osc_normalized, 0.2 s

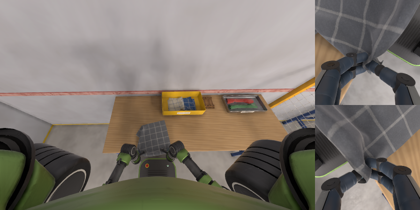R 232 -97 33, 33 0 -94, 88 -37 31, 0, tips 0 -3 140, 12 4 144, -12 5 144. L 216 156 32, 31 0 -95, -88 -38 -29, 0, tips 0 5 141, 12 -7 144, -12 -8 144. Base. Head 0 58. Camera 99 0 978, 53 0 -85, 0 -100 0

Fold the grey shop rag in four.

[-0.003, 0.002, -0.002, 0.000, 0.000, 0.000, 1.00, 0.000, 0.000, 0.000, 0.000, 0.000, 0.000, 0.000, 0.000, 0.000, 0.000, 0.001, -0.004, 0.000, 0.000, 0.000, 1.00, 0.000, 0.000, 0.000, 0.000, 0.000, 0.000, 0.000, 0.000, 0.000, 0.000, 0.000, 0.000, 0.000, 0.000]
